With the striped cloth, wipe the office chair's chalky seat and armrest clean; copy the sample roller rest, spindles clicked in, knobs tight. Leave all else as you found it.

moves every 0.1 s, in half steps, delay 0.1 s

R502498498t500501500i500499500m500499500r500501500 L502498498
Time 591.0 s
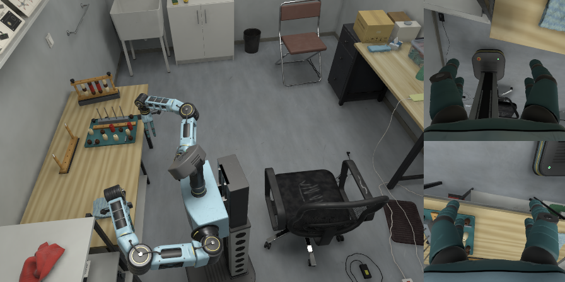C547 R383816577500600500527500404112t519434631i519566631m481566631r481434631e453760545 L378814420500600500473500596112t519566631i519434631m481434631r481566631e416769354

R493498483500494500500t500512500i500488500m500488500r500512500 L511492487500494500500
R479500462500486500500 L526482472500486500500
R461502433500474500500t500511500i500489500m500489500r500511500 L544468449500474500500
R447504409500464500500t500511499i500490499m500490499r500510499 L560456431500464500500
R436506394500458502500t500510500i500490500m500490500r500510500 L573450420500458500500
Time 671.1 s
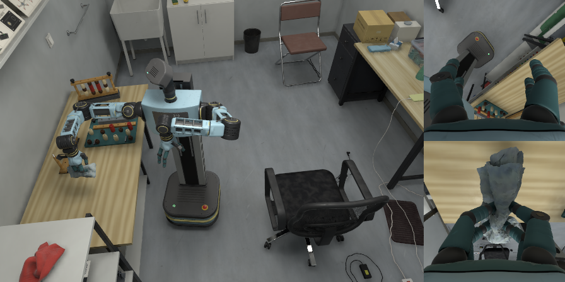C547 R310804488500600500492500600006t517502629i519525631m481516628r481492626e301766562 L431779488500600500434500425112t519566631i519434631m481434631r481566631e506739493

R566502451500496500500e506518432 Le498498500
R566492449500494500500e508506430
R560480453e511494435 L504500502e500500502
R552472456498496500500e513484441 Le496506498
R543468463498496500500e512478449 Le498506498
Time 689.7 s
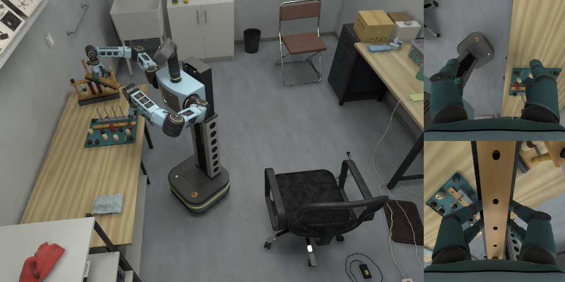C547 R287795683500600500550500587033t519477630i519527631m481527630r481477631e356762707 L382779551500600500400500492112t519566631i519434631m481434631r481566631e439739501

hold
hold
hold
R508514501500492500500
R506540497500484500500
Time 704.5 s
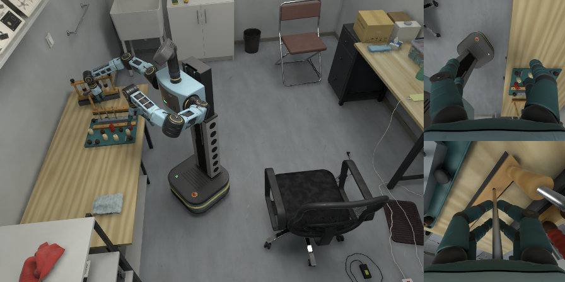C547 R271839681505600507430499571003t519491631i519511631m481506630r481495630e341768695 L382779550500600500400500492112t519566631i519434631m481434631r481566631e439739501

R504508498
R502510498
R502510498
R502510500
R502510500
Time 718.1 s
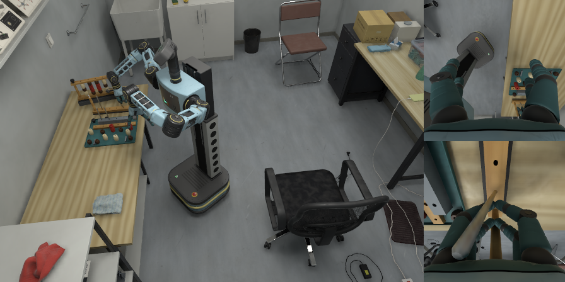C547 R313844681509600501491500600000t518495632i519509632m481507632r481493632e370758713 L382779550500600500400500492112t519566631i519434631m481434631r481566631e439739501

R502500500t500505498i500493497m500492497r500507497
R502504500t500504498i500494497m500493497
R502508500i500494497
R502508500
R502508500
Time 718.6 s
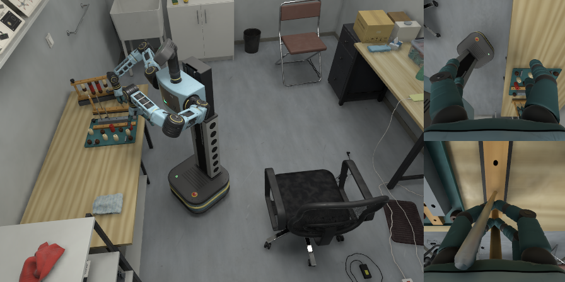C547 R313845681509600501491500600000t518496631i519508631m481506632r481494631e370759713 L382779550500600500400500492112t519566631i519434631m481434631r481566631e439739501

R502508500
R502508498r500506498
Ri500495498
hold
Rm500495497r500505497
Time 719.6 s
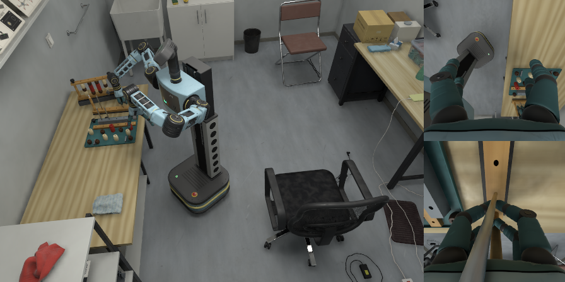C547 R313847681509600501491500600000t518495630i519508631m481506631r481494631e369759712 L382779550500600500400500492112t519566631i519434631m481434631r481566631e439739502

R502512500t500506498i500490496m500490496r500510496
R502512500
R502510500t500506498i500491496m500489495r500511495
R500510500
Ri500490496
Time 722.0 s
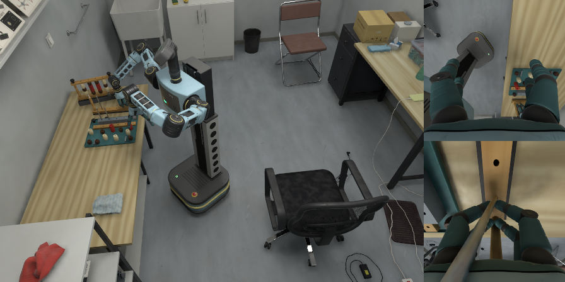C547 R313851681509600501491500600011t518486631i519513630m481513631r481487631e367759712 L382779550500600500400500492112t519566631i519434631m481434631r481566631e439739502

R504474500t501498500i500504500m500504500
R504468500m500501500
R502464500i500499500
R502464500m500499500
R502464500
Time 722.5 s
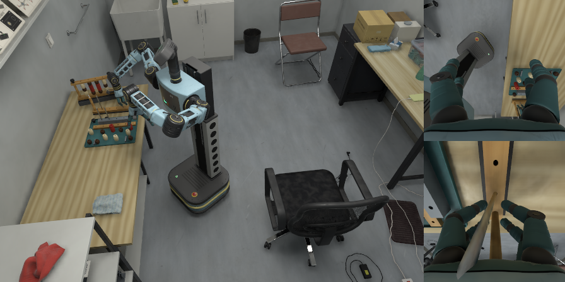C547 R313845681508600501491500600021t519482631i519518631m481519631r481482631e370757713 L382779550500600500400500492112t519566631i519434631m481434631r481566631e439739501

R502470498
R502480500
R502490500
hold
hold
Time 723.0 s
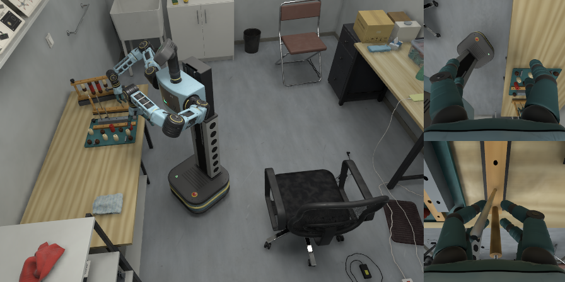C547 R313840681509600501491500600020t519482631i519518631m481518631r481482631e371757713 L382779550500600500400500492112t519566631i519434631m481434631r481566631e439739501

R497502494
R491504489
R493512489
R497516494
hold
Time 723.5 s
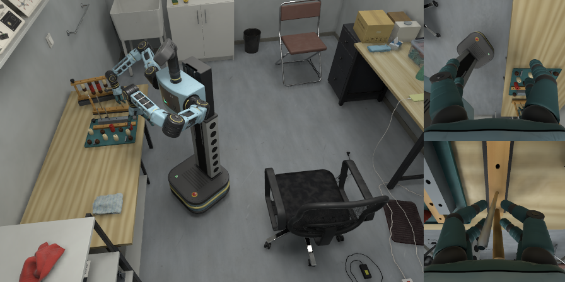C547 R311842679509600501491500600020t519482631i519518631m481518631r481482631e369757712 L382779550500600500400500492112t519566631i519434631m481434631r481566631e439739501

R502504500
hold
hold
Rt500504500i500495500m500496500r500505500
hold
Rt500504500i500495500m500496500r500505500
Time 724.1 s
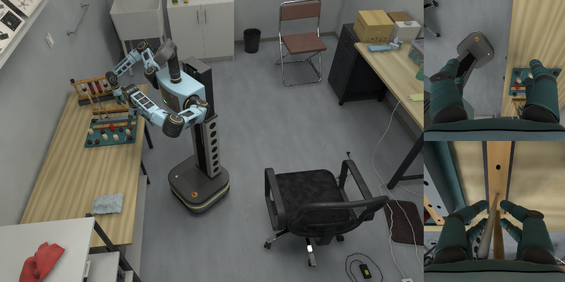C547 R311843679509600501491500600014t519484631i519515631m481515631r481485631e368758712 L382779550500600500400500492112t519566631i519434631m481434631r481566631e439739501

Rt500504500i500495500m500496500r500505500
Rt500504500i500495500m500496500r500505500
Rt500504500i500495500m500496500r500505500
Rt500504500i500499500m500496500r500505500
Rt500499500m500496500r500505500
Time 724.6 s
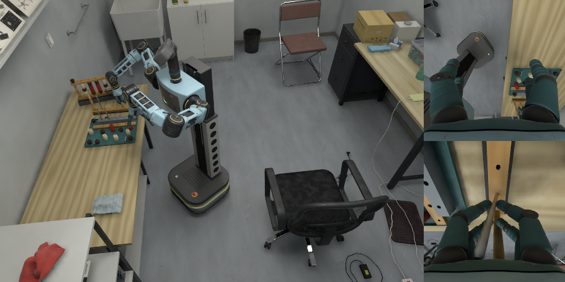C547 R311843679509600501491500600005t519489631i519511632m481510631r481492631e369758712 L382779550500600500400500492112t519566631i519434631m481434631r481566631e439739501

Rt500499500i500500499m500496500
Rm500496500
Rt500503499i500495498m500498499r500503498
Rt500506498i500490497m500493497r500508496
Rt500507497i500488495m500491495r500511494
Ri500489496
Rr500510496
hold
Rr500509496
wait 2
R504498500
R506498502
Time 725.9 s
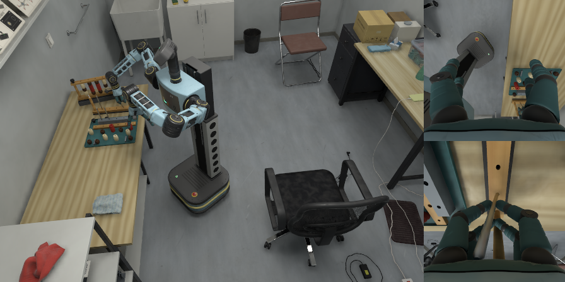C547 R311843679509600501491500600003t519490630i519510631m481507630r481496631e369758712 L382779550500600500400500492112t519566631i519434631m481434631r481566631e439739501

R507498507e506508502
R509498509e508506503
R507498509
R507498507
R506500504
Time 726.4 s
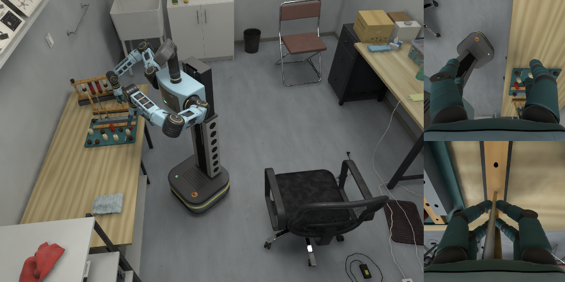C547 R312843681509600501491500600003t519490630i519510631m481507630r481496631e370758713 L382779550500600500400500492112t519566631i519434631m481434631r481566631e439740502

R506504502
R504506502
R504508500
R504508500
R504510500
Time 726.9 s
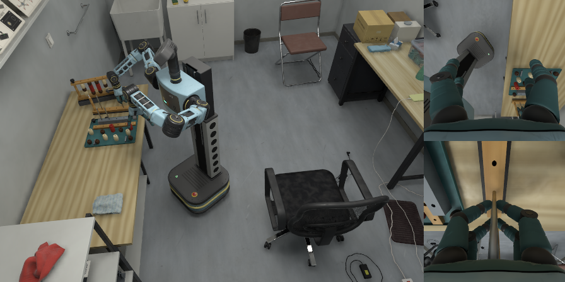C547 R313845681509600501491500600003t519490630i519510631m481507630r481496631e370758713 L382779550500600500400500492112t519566631i519434631m481434631r481566631e439740502

R502508500
hold
R502506500
R502500500
hold
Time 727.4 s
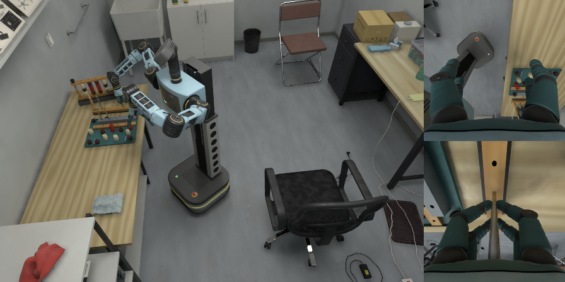C547 R313845681508600501491500600003t519490630i519509631m481507630r481496631e370758712 L382779550500600500400500492112t519566631i519434631m481434631r481566631e439740502

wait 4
R502502500
R502506500
R504510500
R504510500t500505499i500489495
R502510500
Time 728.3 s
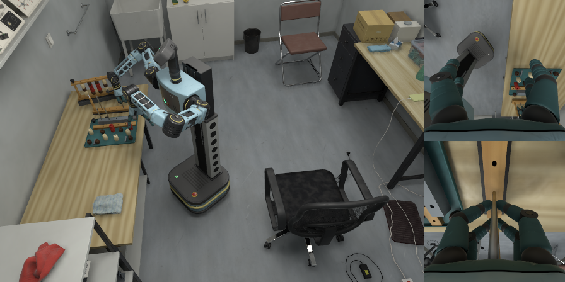C547 R313845681508600501491500600003t519490630i519509631m481507630r481496631e370758712 L382779550500600500400500492112t519566631i519434631m481434631r481566631e439740502

R502510500
R502510500
hold
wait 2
R500500500500500500500
hold
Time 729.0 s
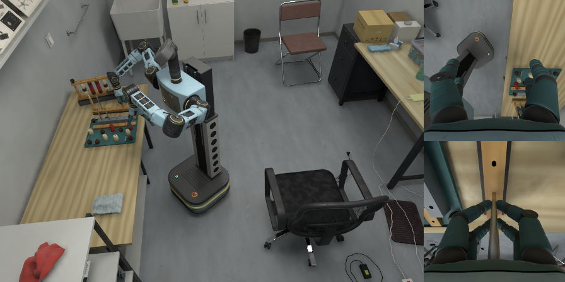C547 R313846681507600501491500600003t519490631i519509631m481507630r481496631e370758712 L382779550500600500400500492112t519566631i519434631m481434631r481566631e439740502

hold
hold
R502498500500500500500
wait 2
Rm500492496r500508496
Rm500493496r500507496
Ri500490496r500508495
R502498500
Rr500507496
Rm500493497
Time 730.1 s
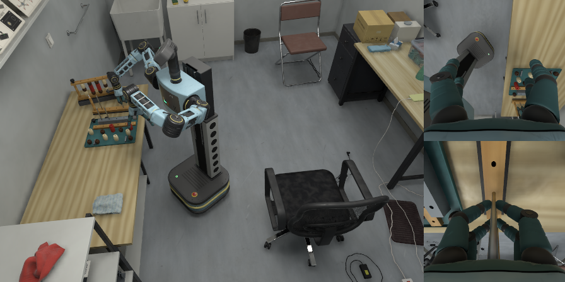C547 R312845681507600501491500600003t519489631i519509631m481508630r481495630e370758713 L382779550500600500400500492112t519566631i519434631m481434631r481566631e439740502

Rt500504498i500494497m500497498r500503498
Rt500501500i500499500m500502500r500499500
Rt500498500i500502500m500504500r500496500
Rt500496500i500504500m500506500r500494500
Rt500492499i500508499m500509500r500488500
Rt500494500i500507500m500507501r500489501
Rt500497500m500505501
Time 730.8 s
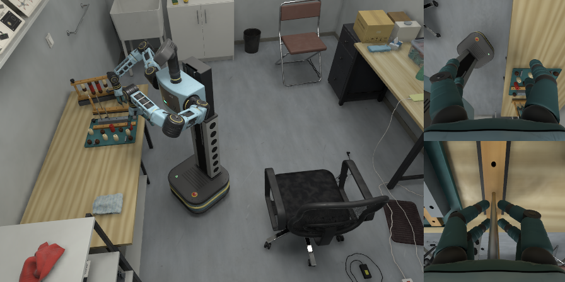C547 R312845682507600501491500600019t519482631i519516631m481517630r481484631e370758713 L382779550500600500400500492112t519566631i519434631m481434631r481566631e439740502

hold
R504496498
R504488498500500498500
R504470498
R502440498500500498500
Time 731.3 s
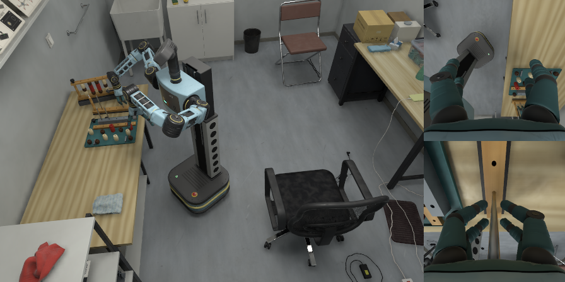C547 R313842681508600501491500600020t519482631i519518631m481518631r481482631e371757713 L382779550500600500400500492112t519566631i519434631m481434631r481566631e439740502

R500412498
R500394498e526494506
R497394492500498500500
R490406477500492498500
R481426462500482498500
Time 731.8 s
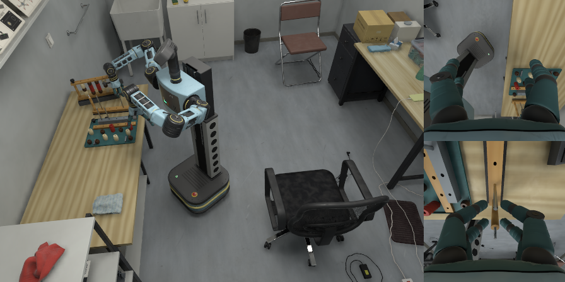C547 R312823680508600501490500599020t519482631i519518631m481518631r481482631e375756713 L382779550500600500400500492112t519566631i519434631m481434631r481566631e439740502

R472452448500472498500
R467474439500464498500
R464492431500460500500
R462500427498460500500
R462504423498460500500
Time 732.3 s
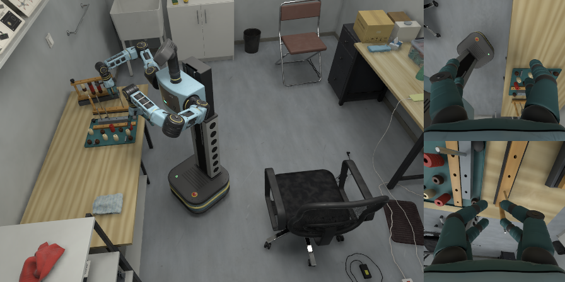C547 R304817666509600503465500593020t519482631i519518631m481518631r481482631e361758709 L382779550500600500400500492112t519566631i519434631m481434631r481566631e439740502

R462504423500460500500
R460504420500458502500
R464504427500462502500
R471504439498468502500
R480502456498478500500
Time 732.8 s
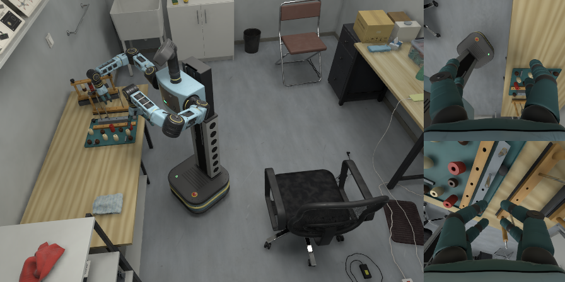C547 R295818650508600505439501579020t519482631i519518631m481518631r481482631e346764700 L382779550500600500400500492112t519566631i519434631m481434631r481566631e439740502

R490500477500488502500
hold
R502498498500498502500
hold
hold
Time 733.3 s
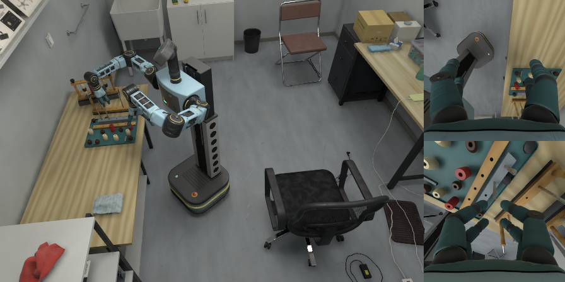C547 R293818647507600506434501575020t519482631i519518631m481518631r481482631e344765698 L382779550500600500400500492112t519566631i519434631m481434631r481566631e439740502

R504540500
R506582502500500502500
R506612502
R504614502
R504598500
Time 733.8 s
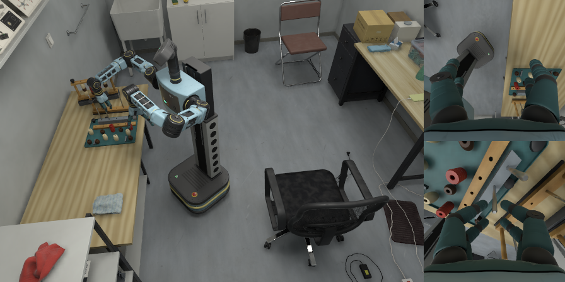C547 R294835648507600506434500575020t519482631i519518631m481518631r481482631e343766698 L382779550500600500400500492112t519566631i519434631m481434631r481566631e439740502

R504576500
R504548498
R504524500
R502508500
hold
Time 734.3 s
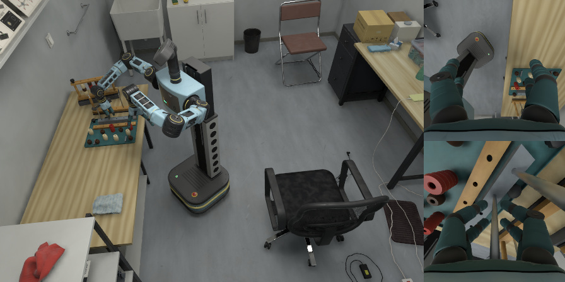C547 R294846648507600506434500575020t519482631i519518631m481518631r481482631e342768696 L382779550500600500400500492112t519566631i519434631m481434631r481566631e439740502

hold
hold
Rt500505500i500495500m500496500r500505500
hold
Rt500505500m500496500
Rt500505500i500495500m500496500r500505500
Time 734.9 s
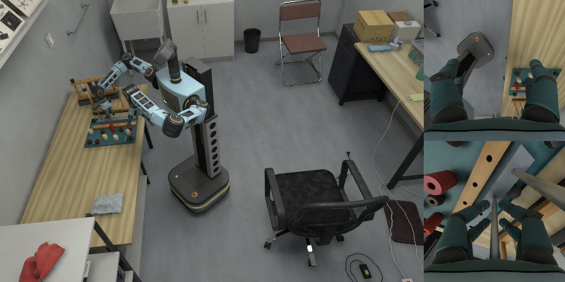C547 R294846648506600505434500575011t519486631i519514631m481515631r481486631e342768696 L382779550500600500400500492112t519566631i519434631m481434631r481566631e439740502

Rt500505500i500495500m500496500r500505500
Rt500505500i500495500m500496500r500505500
Rt500501500i500501500m500496500r500505500
Ri500501499m500496500r500505500
Rt500500499m500496500r500505500
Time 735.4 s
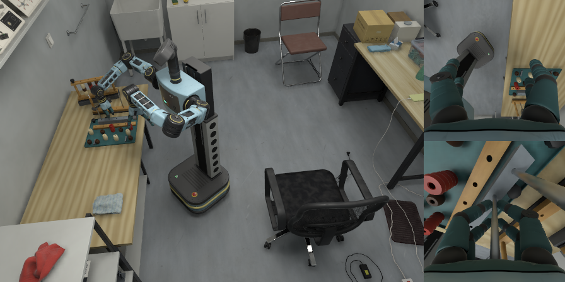C547 R294846648506600505434500575006t519490632i519512631m481509631r481492631e342768696 L382779550500600500400500492112t519566631i519434631m481434631r481566631e439740502

Rm500496500
Rt500501500r500501500
Rt500505499i500495499m500495498r500505498
Rt500508497i500490496m500491495r500510495
hold
Rt500507497i500490496m500491496r500510495
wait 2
R502484500
R502468500
R502448498
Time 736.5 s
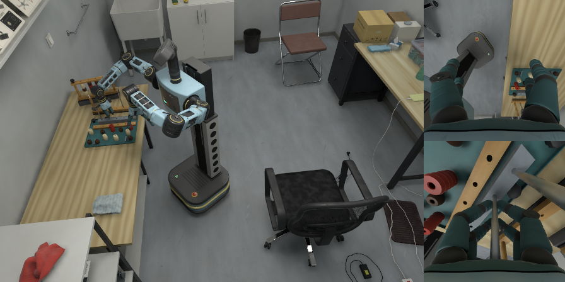C547 R294845648507600505434500575003t519491631i519511630m481507631r481495631e342767697 L382779550500600500400500492112t519566631i519434631m481434631r481566631e439740502

R502436502
R499430516
R493436536
R485458565e522490522
R479484589500502500500
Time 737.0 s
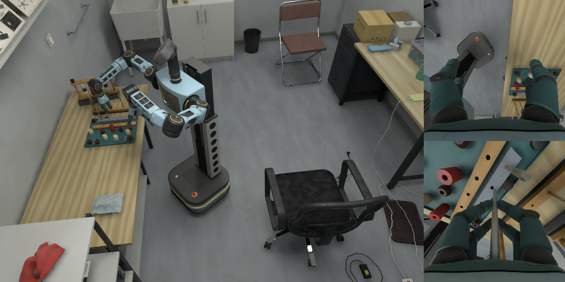C547 R293832651506600505434500575003t519491631i519511630m481507631r481495631e346764700 L382779550500600500400500492112t519566631i519434631m481434631r481566631e439740502

R476500602
R475506608
R473508608
R476512602
R484524575
